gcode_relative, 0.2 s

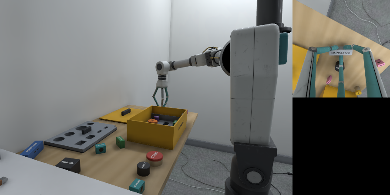R 519 -652 30, 0 -1 -100, -100 3 0, 27, tips 0 -18 198, 14 7 199, -22 12 199. Base. Camera 79 539 343, 42 -89 -19, -90 -43 2

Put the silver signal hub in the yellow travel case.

G91 G1 X-0.1 Y0.4 Z5.8 A0.0 B0.0 C0.0 S8.4
M100 (thumb) 0.0 1.9 -0.2
M100 (index) -1.9 -1.3 -0.7
M100 (middle) 2.2 -1.2 -0.5
